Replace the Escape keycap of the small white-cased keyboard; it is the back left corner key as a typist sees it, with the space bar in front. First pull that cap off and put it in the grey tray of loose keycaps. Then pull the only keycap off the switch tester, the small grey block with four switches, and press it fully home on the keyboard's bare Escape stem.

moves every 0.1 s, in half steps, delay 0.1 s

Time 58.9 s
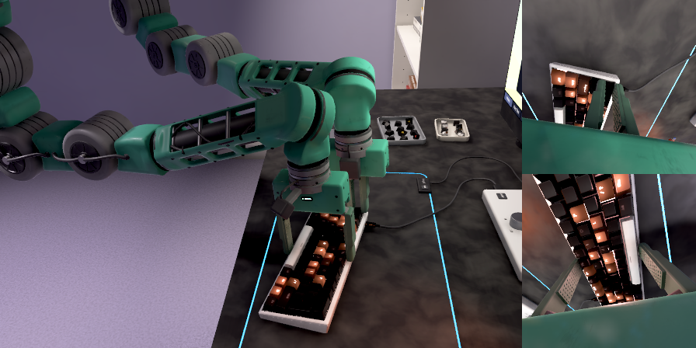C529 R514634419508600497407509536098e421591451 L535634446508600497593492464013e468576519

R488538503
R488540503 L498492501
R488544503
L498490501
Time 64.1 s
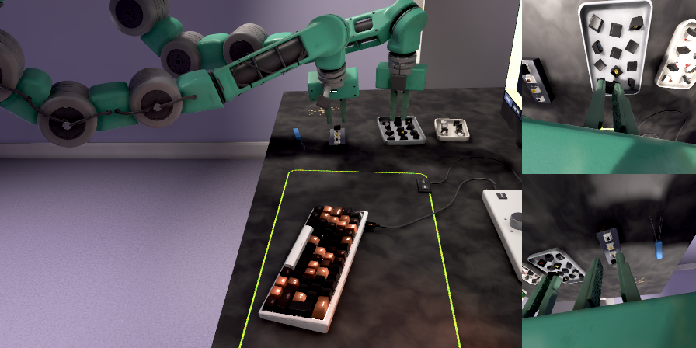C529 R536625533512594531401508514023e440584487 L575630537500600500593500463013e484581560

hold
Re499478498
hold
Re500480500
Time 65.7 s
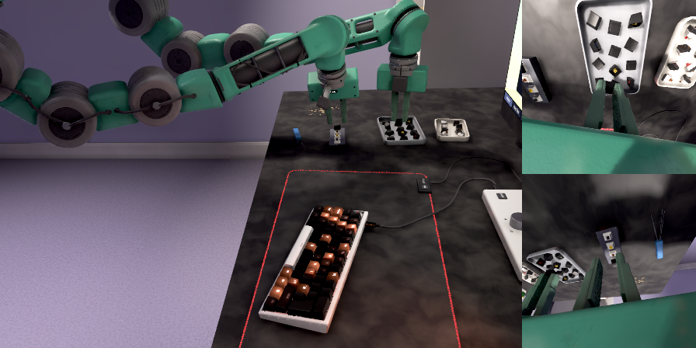C529 R537626533513594531401509514023e439583487 L575631537500600500593500463013e484581560

L491530508
L487538510
L491530508502498499500
L495520504
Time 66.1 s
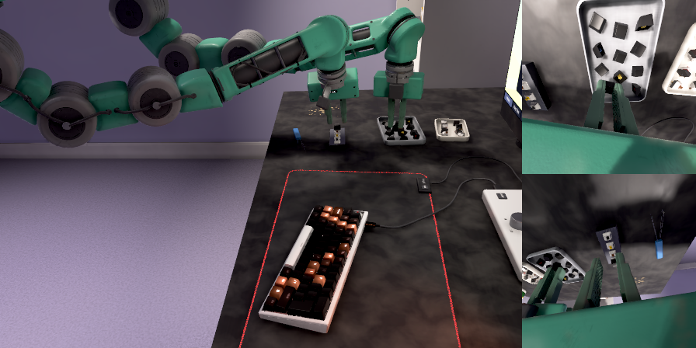C529 R536626533512594531401508514023e439583487 L573636538500600500593500464013e483585560

L498512501500500500510
L498504501500500500504
hold
L500500500
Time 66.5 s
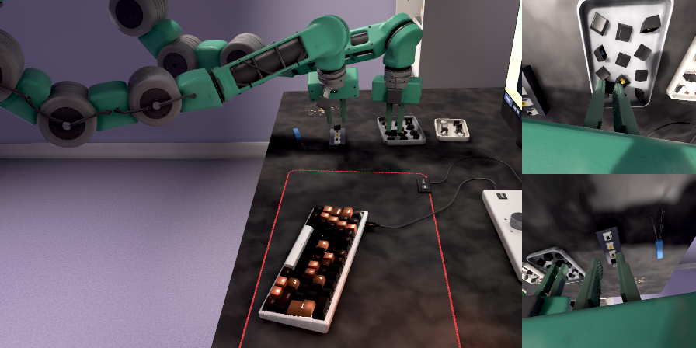C529 R537626533512594531401508514023e439583487 L573638539500600500593500464017e482587561

hold
hold
hold
hold
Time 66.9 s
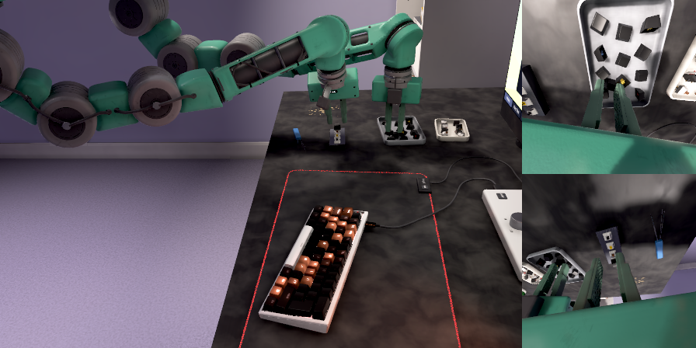C529 R537626533512594531401509514023e439583487 L573638539500600500593500464017e482587561

hold
R501500502 L500478504498500501500
R501502506 L495454509496498500500
R500506511 L480436519488492498500
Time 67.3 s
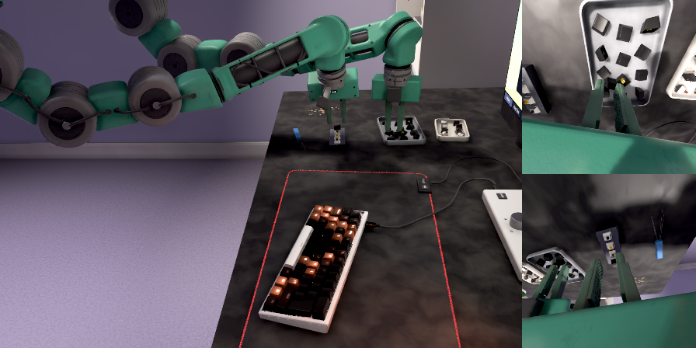C529 R537626533512594531401508514023e439583487 L573636539500600500593500464017e482587561

R501506513 L457442527482486499500
R499508513 L434460535478482501500
R499506513 L421480534476480500500
R500508511 L412496529476480500500
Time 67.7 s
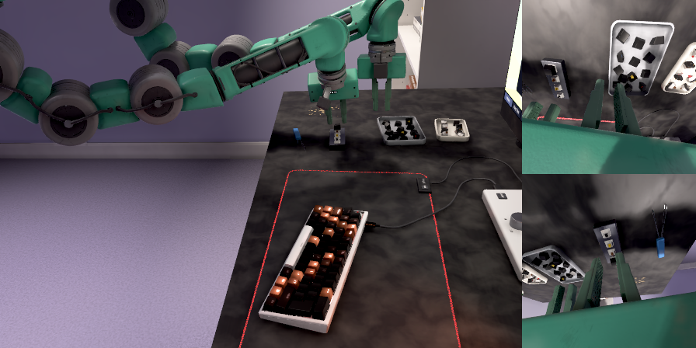C529 R537627536512594531401508514023e440582488 L564625545502599488596495474017e475589566

R500506511 L410502519478482501500
R500508511 L414506509483488501500
R502504510 L425508504490492502500
R502504506 L441510499
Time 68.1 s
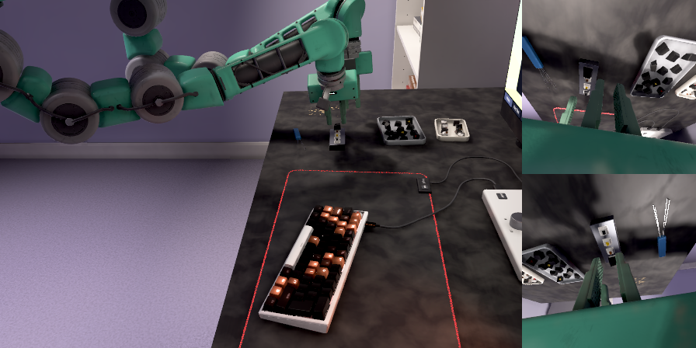C529 R537628538512594531401508514023e440582489 L546625548505597474599491486017e458600572

R502502504 L458508499
R501502502e501488502 L475506498e473492503
Re501488502 L488502498e484488503
L496502500e494494501
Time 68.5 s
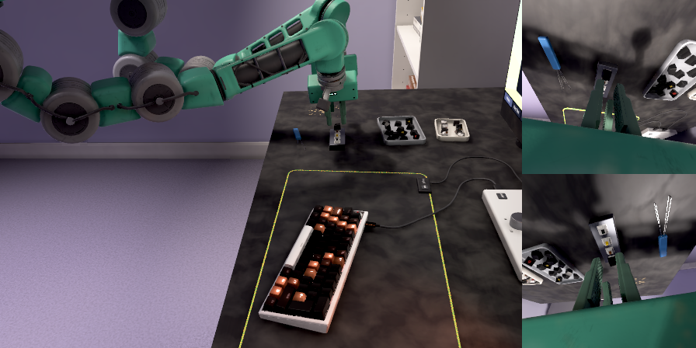C529 R537629539512594531401508514023e440582490 L539627548505596474599492487017e450603573

Le496500502
hold
hold
hold
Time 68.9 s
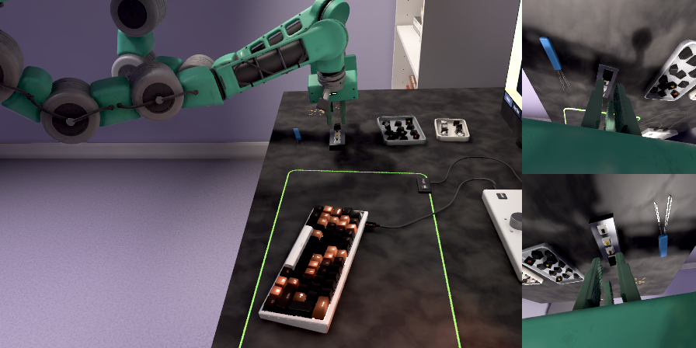C529 R537629539512594531401508514023e440581490 L539627548505596474599492487017e449602573

R502516506500498500500 L499510498
R504532509 L500522496499500498500
R503544507 L499528494
R501540502 L498528494
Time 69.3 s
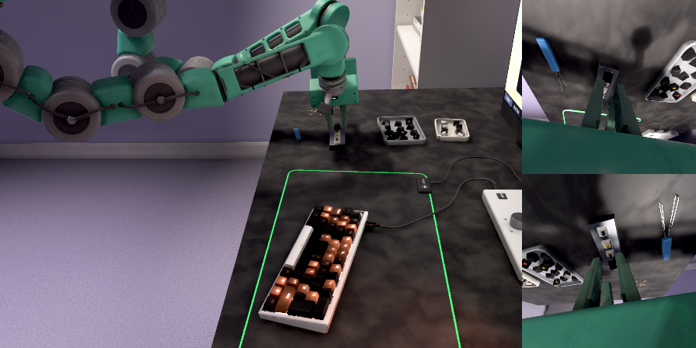C529 R538633540512594531401508513023e440581490 L539629547505596474599491487017e448603573

R499534498 L500520496
R497526499 L501514497
R496522500 L502506499
R495526498 L500506500
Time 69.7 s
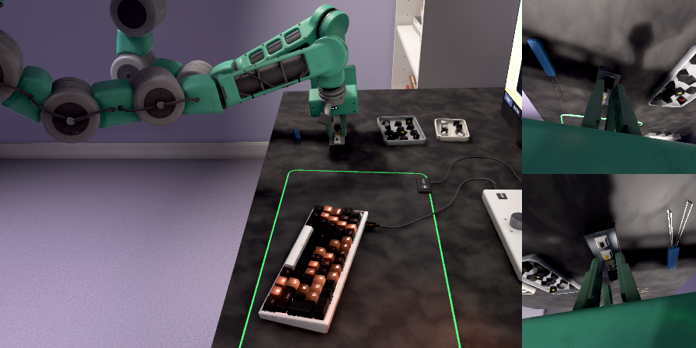C529 R538638540513594532401509513023e440584490 L539633547505596474599491487017e447606573

R493528499
hold
hold
hold
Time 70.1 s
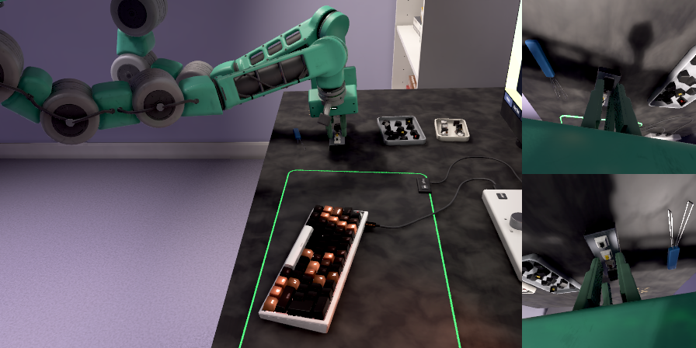C529 R538638540513594532401509513023e440585490 L539634547505596474599491487017e447606573

hold
hold
L496498500
hold
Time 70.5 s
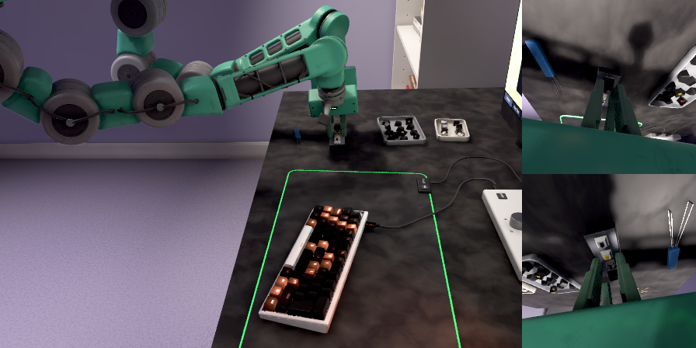C529 R538638540513594532401509513023e440585490 L539634547505596474599491487017e447606573

hold
hold
L500506500498500501500
L500510500
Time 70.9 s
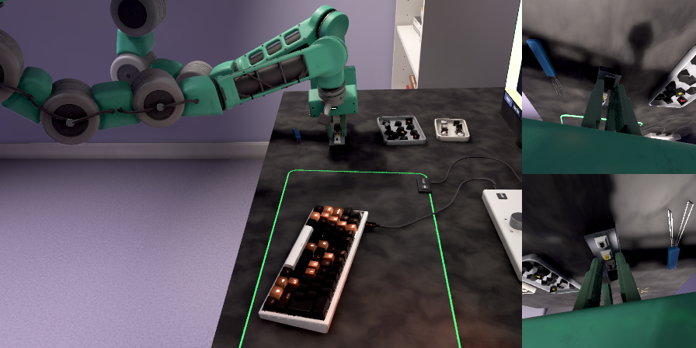C529 R538638540513594532401509513023e440585490 L538634547505596474599491487017e447606573

L500512500
L500512500
hold
hold
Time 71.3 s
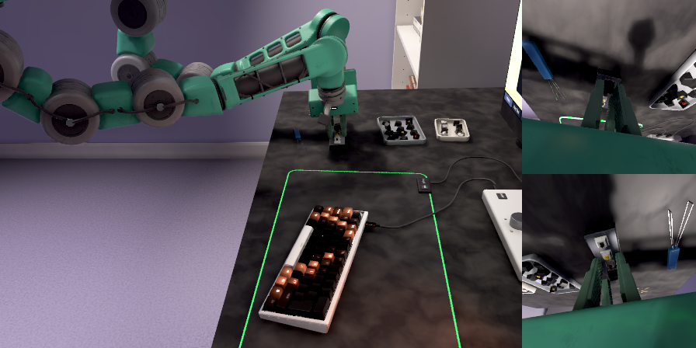C529 R538638540513594532401509513023e440585490 L539636546505596473599491487017e447607573

hold
L498500501501500502482
hold
hold
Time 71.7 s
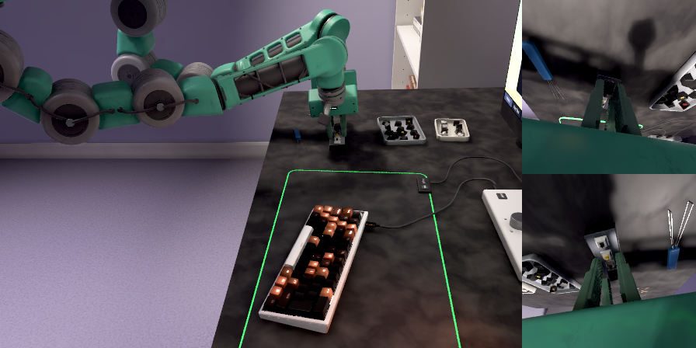C529 R538638540513594532401509513023e440585490 L539636547504596473599492487017e447607573

hold
hold
hold
hold
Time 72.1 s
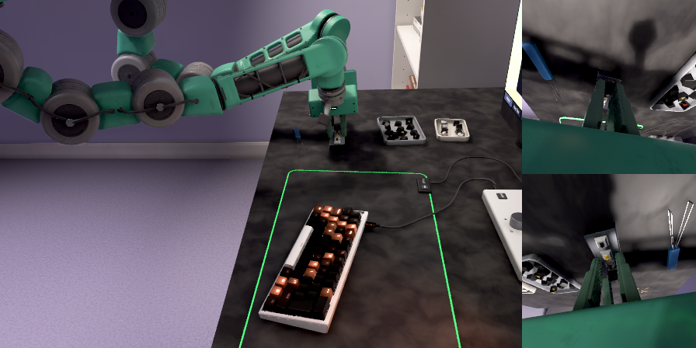C529 R538638540513594532401509513023e440585490 L539636547504596473599492487014e447607573

hold
hold
hold
hold
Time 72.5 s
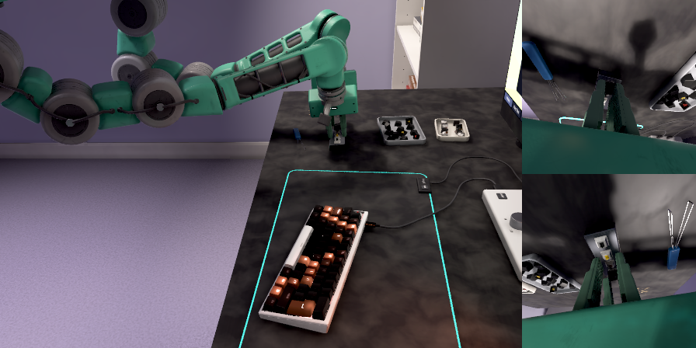C529 R538638540513594532401509513023e440585490 L539636547504596473599492487014e447607573

hold
R492536497
R489544496 L497498499
R488550497 L497496499
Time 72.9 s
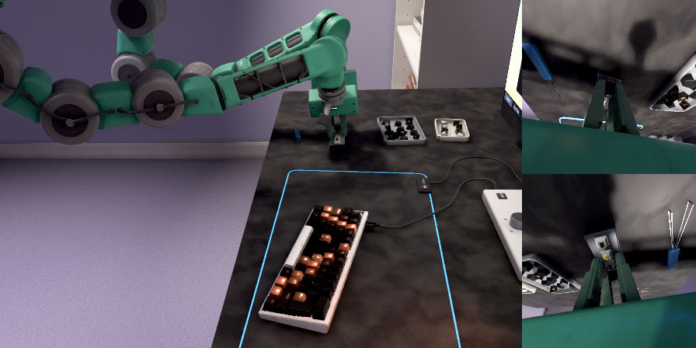C529 R538638540513594532401510513023e440585490 L539636547504596473599492487014e447607573

R485556496 L497494499
R485560496
R484564494 L497492499
R484566494
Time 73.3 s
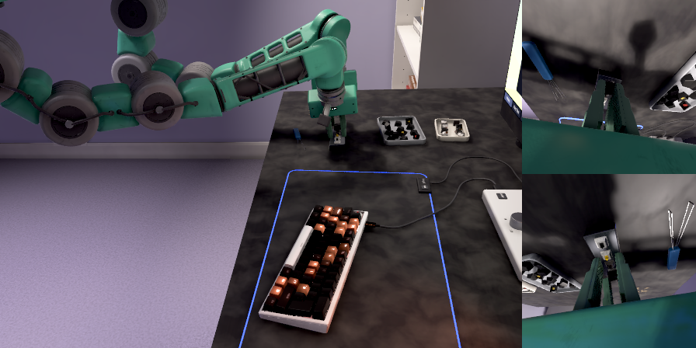C529 R538638540514594533401510513022e439586489 L539636547504596473599492487014e447607573

R484568494
L497490499
R484570494
hold
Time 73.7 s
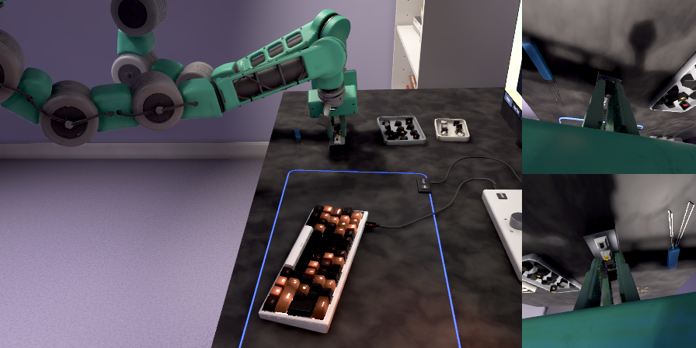C529 R538638540514593533401510513022e439586489 L539636547504596474599492487014e447607573

hold
L496502500
hold
hold
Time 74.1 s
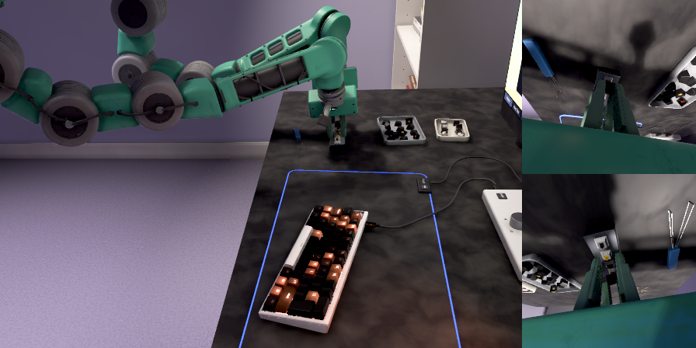C529 R538638540514593533401510513022e439586489 L539634546505596473599492487014e448607573

hold
L495500498
hold
L496500500
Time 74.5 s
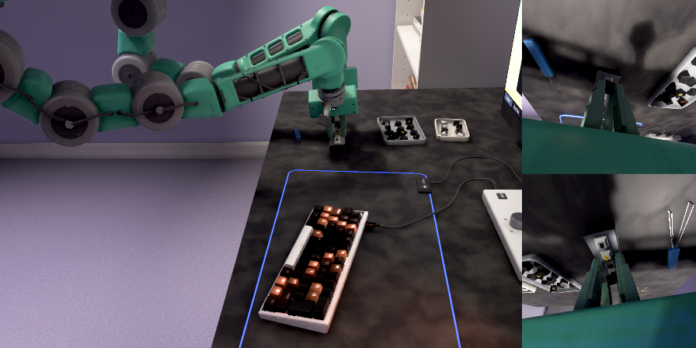C529 R538638540514593533401510513022e439586489 L539634546504596473599492487014e448606573

hold
hold
hold
hold
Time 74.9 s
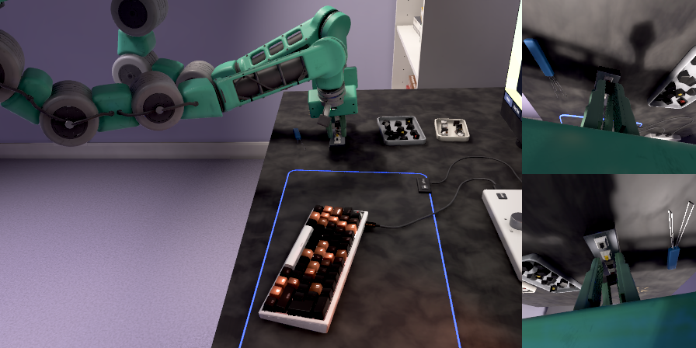C529 R538638540514593533401510513022e439586489 L539634546504596473599492487014e448606573

hold
L493502499
L493504499
hold
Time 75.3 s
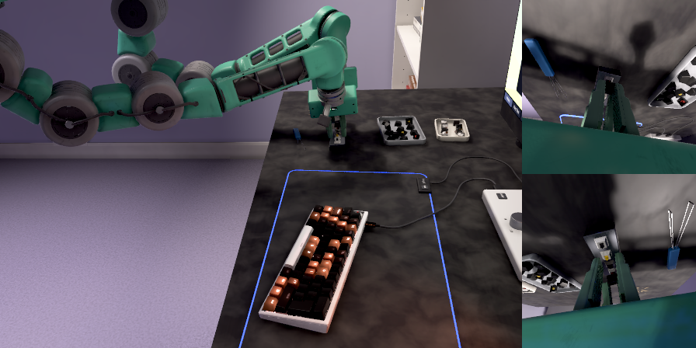C529 R538638540514593533401510513022e439586489 L539634546504596473599492487014e448606573

hold
hold
R487554495
R492536497 L496498500
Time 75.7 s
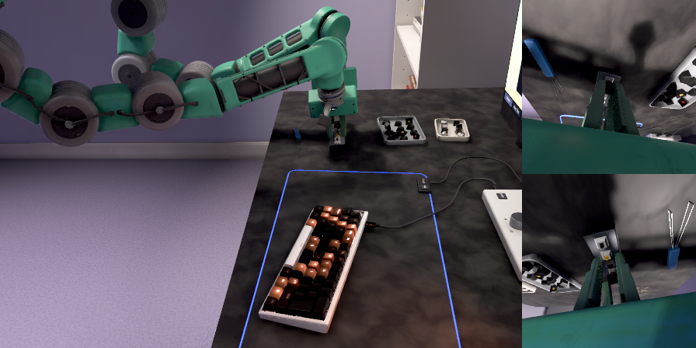C529 R538638540514593533401510513022e439586489 L539634546504596473599492487014e447607573

R496516500 L495486498
R499496498 L497472497
R500470489 L498460494
R499444477 L499456487
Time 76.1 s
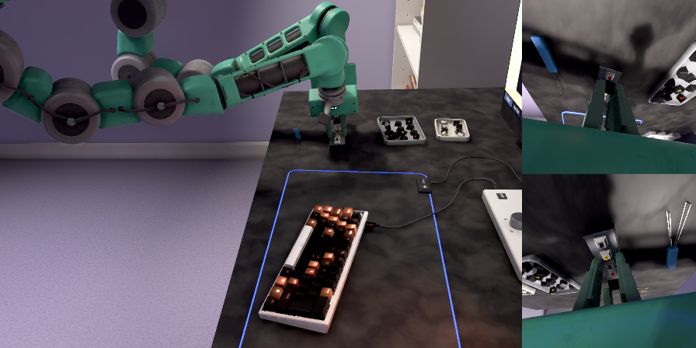C529 R537638539512594531401508513023e440584490 L538630546504596473599492487014e448605573

R496428450 L500458461
R489430424498500501540 L499466431500502500500
R482448399494504502540 L496482404500506500500
R477470386493506503540 L495494391500508500500
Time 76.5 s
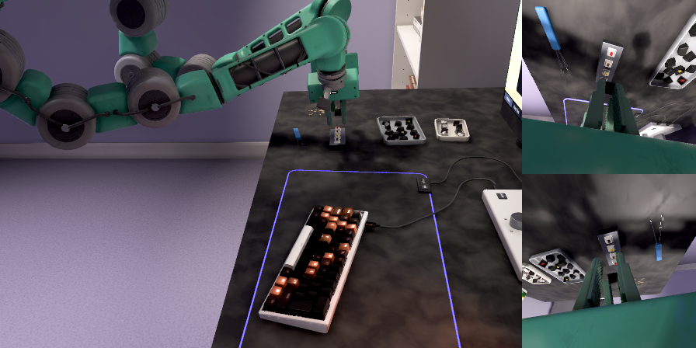C529 R536624529512594531401509513023e439583486 L538623537504596473599492486014e450601571

R475494380491508504540 L496502389500508500500
R476502378488508503540 L496504389497508499500
R477506377488508503540 L496504389497510499500
R477508375489508505540 L496504389497510499500
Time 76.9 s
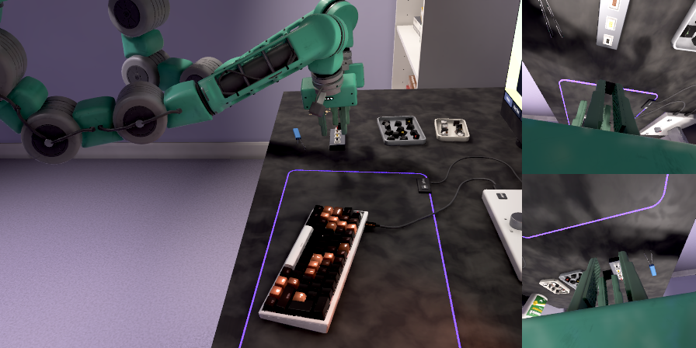C529 R531622505513596524402508518037e434587477 L537623514502596473598492480014e455601563

R475508376489508505540 L496504389500508500500
R475508376489508505540 L496506389500508500500
R476508378488508503540 L496504389499508498500
R476506378488508503500 L496506389499510498500
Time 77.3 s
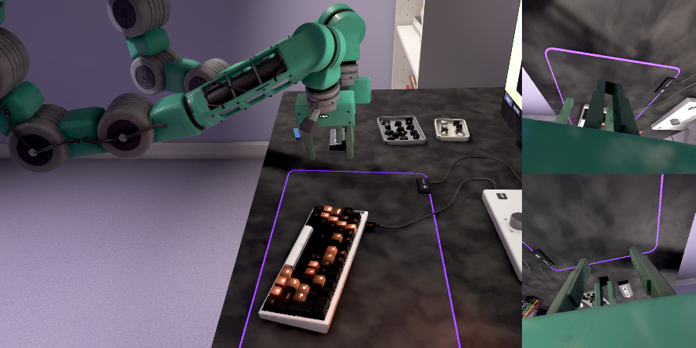C529 R526623480512598517403508523072e430590469 L536623492500596473596492474014e459600554

R476506380488508503500 L496504389497510499500
R476506380489510505500 L496504390498508501500
R476508378491510504500 L498504390499508498500
R476506380490508502500 L499504392499508498500
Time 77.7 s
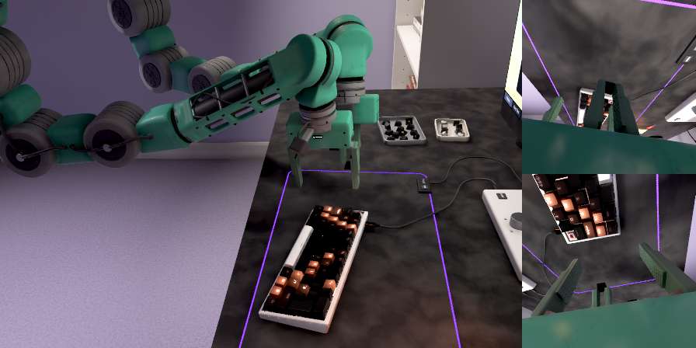C529 R521624456510599509404507529099e426591462 L535624470499596473594492468014e464596542

R476506378488508503500 L496504399
R477506381488508503500 L498504414498504501500
R479504396491508504500 L498504435
R481504410493506503500 L502502454
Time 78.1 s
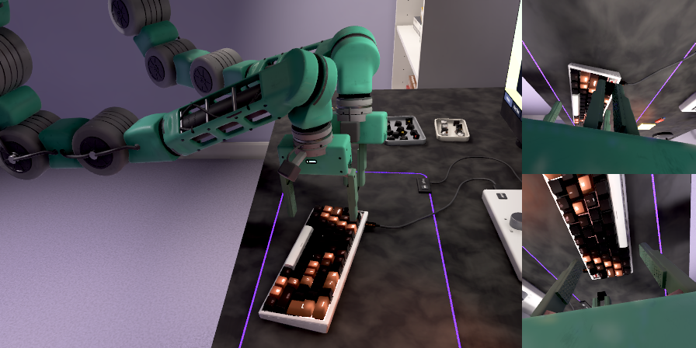C529 R517625432509600501406508533099e424591455 L534625450497596473593492464014e468588531

R487504434494504501500 L502502473
R492504456496504500500 L502502488
R495502478 L500502496
R499500492498500501500e492468501 Le496490502
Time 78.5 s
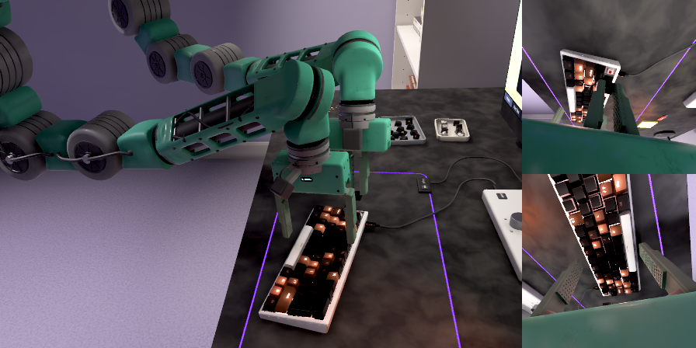C529 R514626419508600497407508536099e424591450 L534625445498596472593492464014e469584527

hold
hold
hold
hold
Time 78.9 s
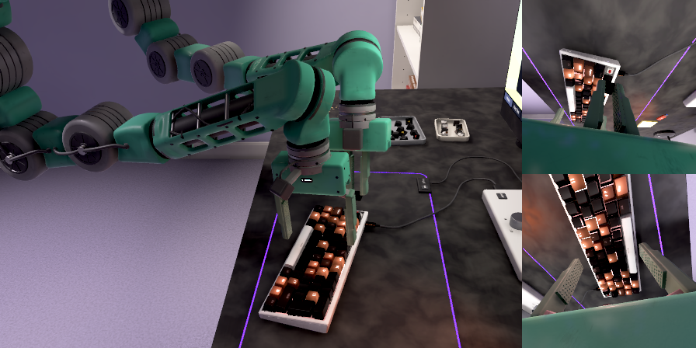C529 R514625419508600497407509536099e423587450 L534625445498596472593492464014e469583527

hold
hold
hold
L503500501
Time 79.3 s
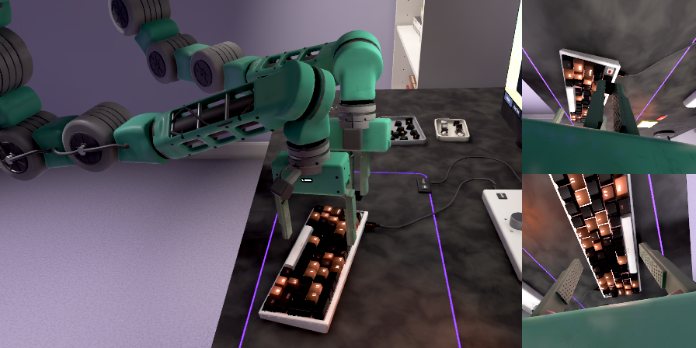C529 R514625419508600497407509536099e423587450 L534625445498596472593492464014e469583527

hold
hold
L503500501
hold
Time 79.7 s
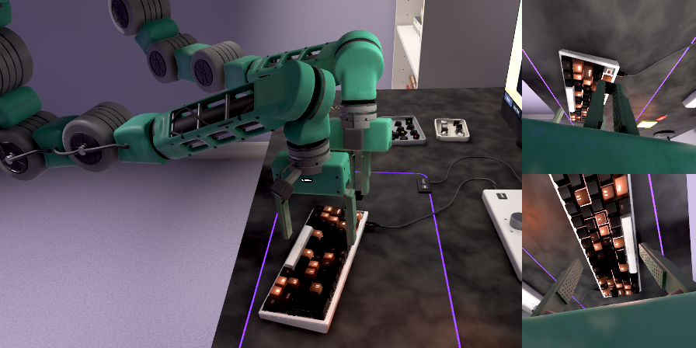C529 R514625419508600497407509536099e423587450 L535625445498596472593492464014e469583527

hold
R500514500 L500508500
R501528502 L500518500503500503500
R501538502 L498524501
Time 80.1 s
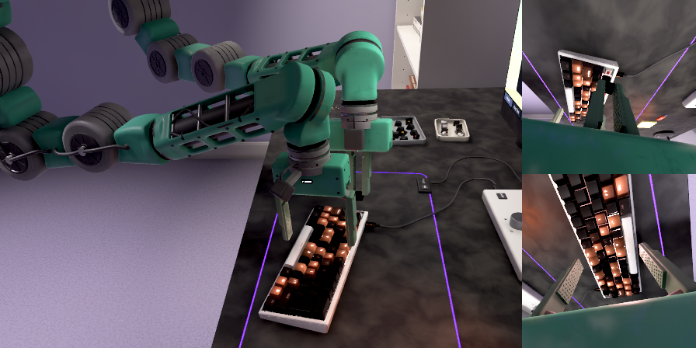C529 R514627419508600497407508536099e423587450 L535626445498596472593492464014e469583527

R502532499 L500520500502500504500
R502524499 L501518502502500504500
R500518500 L501514502
R498512501
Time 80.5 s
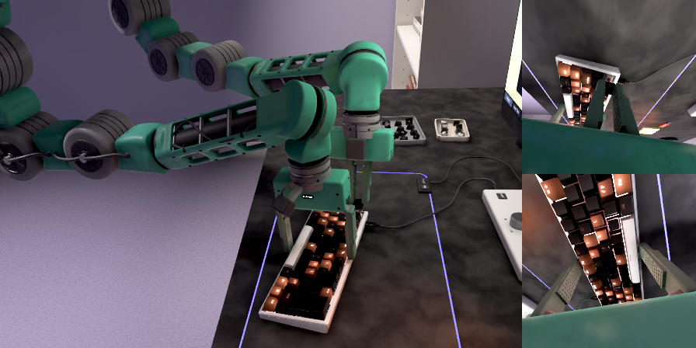C529 R514633419508600497407508536099e422591451 L535630445495597475593496464014e470582526

L500502500
R496510500 L500502500
hold
hold
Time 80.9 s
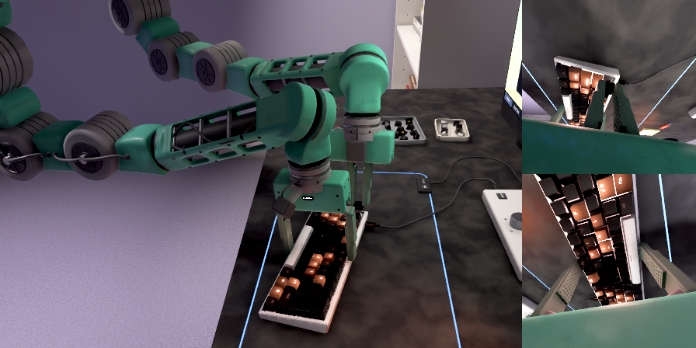C529 R514633419508600497407509536098e422591451 L535631445495597475593496464014e470582526

hold
L498506501501500502500
L498514501
L498516501
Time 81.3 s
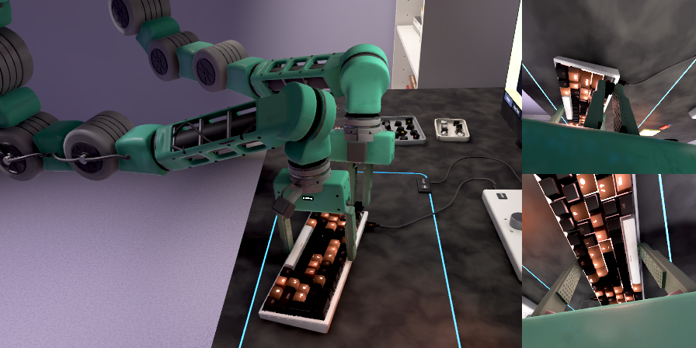C529 R514633419508600497407509536098e422591451 L535631445494597475593496464014e470582526

L498512501
L500506500
hold
hold
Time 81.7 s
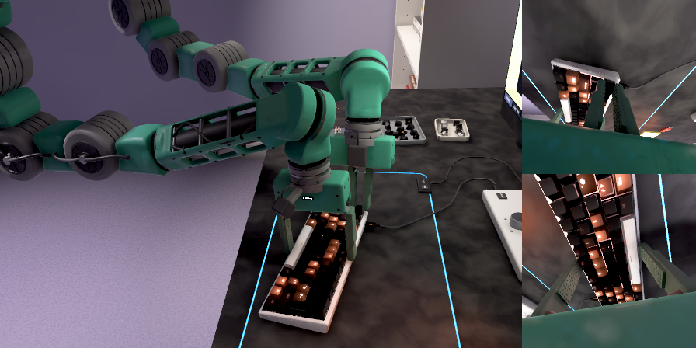C529 R514633419508600497407509536098e422591451 L535633445494597475593496464014e471582526

hold
L497502499
L499502498
L500502500
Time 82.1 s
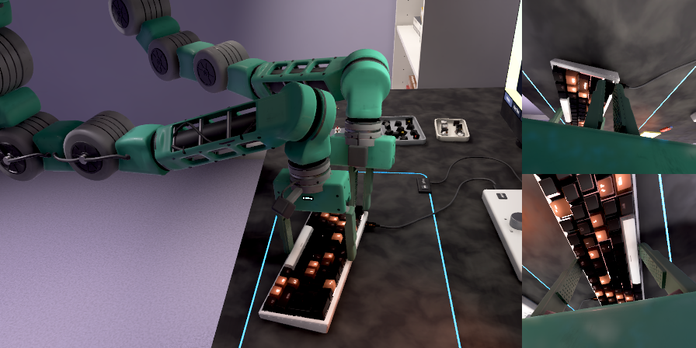C529 R514633419508600497407509536098e422591451 L535633445494597475593496464014e471582526

hold
L497502503
hold
hold
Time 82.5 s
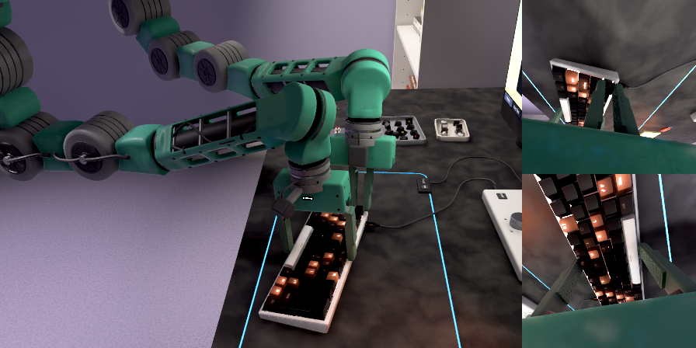C529 R514633419508600497407509536098e422591451 L535633445494597475593496464014e471582526

L496502502
L496502500
hold
L497502497
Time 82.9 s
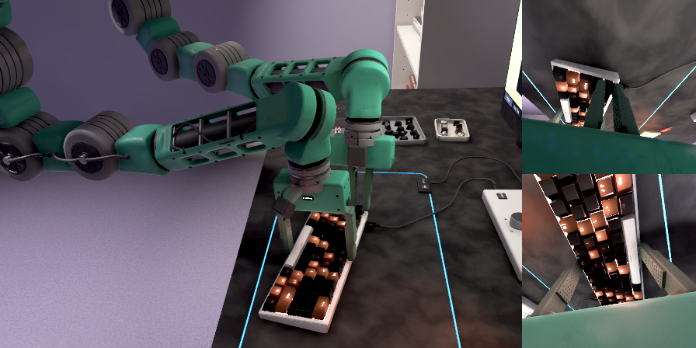C529 R514633419508600497407509536098e422591451 L535633445494597475593496464014e470583526

hold
L499500498
hold
hold
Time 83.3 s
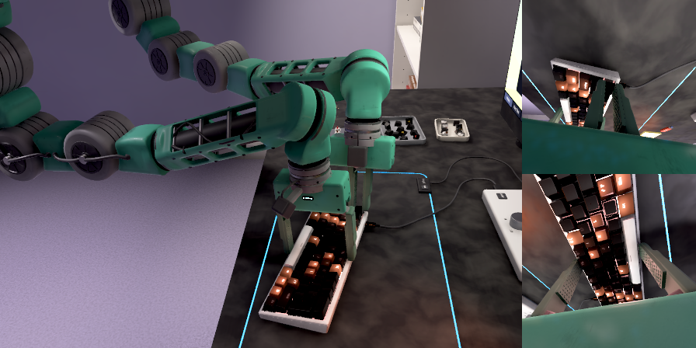C529 R514633419508600497407509536098e422591451 L535633445494597475593496464014e471582526

L499502503
hold
hold
hold
